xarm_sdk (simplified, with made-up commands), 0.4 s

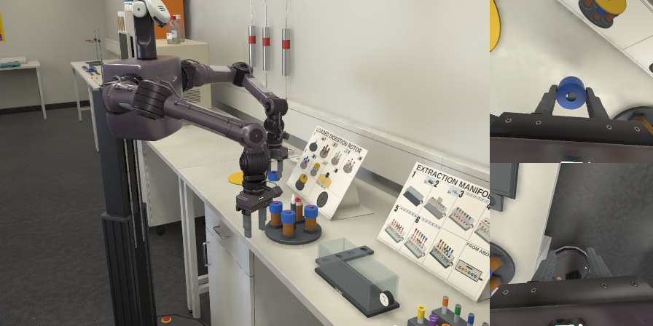R 556 -305 171, 0 0 -100, -37 -93 0, 53. L 430 311 117, 0 0 -100, 92 -39 0, 47. Base. Camera 981 -1512 810, -33 89 -32, 94 34 -2
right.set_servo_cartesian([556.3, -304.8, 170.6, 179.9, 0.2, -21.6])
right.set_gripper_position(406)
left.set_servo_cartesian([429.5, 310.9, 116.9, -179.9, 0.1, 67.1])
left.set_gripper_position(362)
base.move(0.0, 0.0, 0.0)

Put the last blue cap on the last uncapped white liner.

right.set_servo_cartesian([556.3, -305.0, 170.4, 179.9, 0.2, -21.6])
left.set_servo_cartesian([491.1, 230.2, 124.9, -180.3, 0.1, 78.0])
left.set_gripper_position(288)
